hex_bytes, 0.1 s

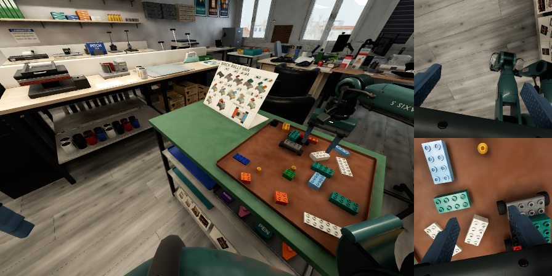R 403 335 389, 0 100 0, -69 0 72, 67. L -376 272 78, 0 100 1, 97 0 23, 110. Base. Head -13 38. Camera 1295, 0 62 79, 100 0 0

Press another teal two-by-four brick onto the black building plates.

8CD704835800800800631800800800800800800000800800800800800
